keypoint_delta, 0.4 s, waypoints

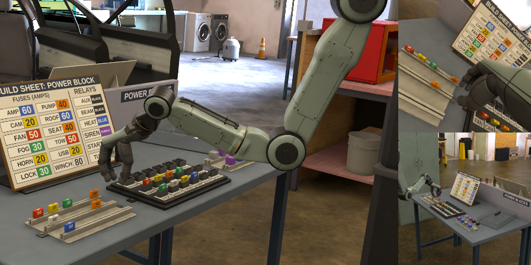R -187 531 1477, 0 100 0, -80 0 59, 24, tips 19 34 149, 31 78 150, 8 77 150, -13 48 79. Base. Camera 613, 2 25 97, 100 -8 0

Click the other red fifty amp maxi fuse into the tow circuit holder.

R391501408498501500498500499t500501500i500500500m500500500r500500500 B500500500
